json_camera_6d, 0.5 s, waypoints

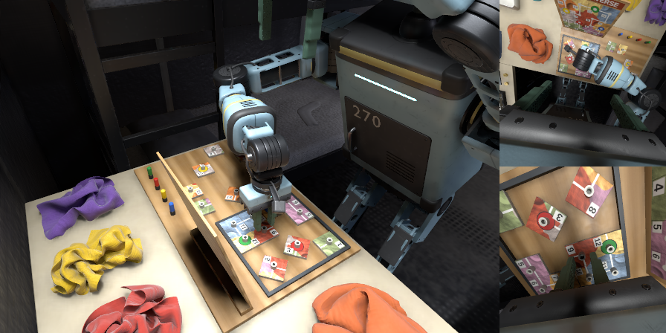R 35 138 782, -1 80 61, -88 28 -38, 28. L 61 -213 540, -1 79 61, -54 -51 67, 110. Base. Camera 637, 1 -79 -61
{"right": {"position": [0.035, 0.138, 0.782], "rotation": [0.473, 0.537, -0.698, -0.881, 0.282, -0.380], "gripper": 0.028}, "left": {"position": [0.061, -0.213, 0.540], "rotation": [-0.840, 0.326, -0.434, -0.542, -0.513, 0.665], "gripper": 0.110}, "base": [0.000, 0.000, 0.000]}

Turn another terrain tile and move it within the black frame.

{"right": {"position": [0.048, 0.178, 0.714], "rotation": [0.522, 0.524, -0.673, -0.853, 0.316, -0.416], "gripper": 0.028}, "left": {"position": [0.061, -0.213, 0.540], "rotation": [-0.839, 0.326, -0.436, -0.544, -0.512, 0.665], "gripper": 0.110}, "base": [0.000, 0.000, 0.000]}
